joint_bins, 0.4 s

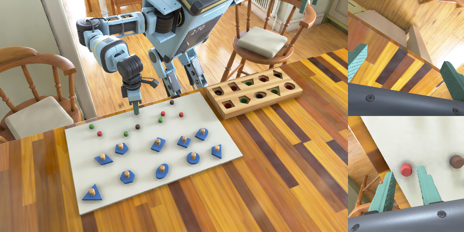R joints 104 111 -75 111 -85 91 -57, 284 -598 46, 0 0 -100, 85 -52 0, 33. L joints 151 49 -95 93 113 -108 47, 487 291 246, 0 0 -100, 0 100 0, 110. Torso joints 395. Base. Camera 951 -1018 853, -49 46 -74, 69 73 0

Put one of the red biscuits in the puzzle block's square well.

125 128 123 128 126 120 128 77 128 128 128 128 128 128 128 255 128 128 128 128
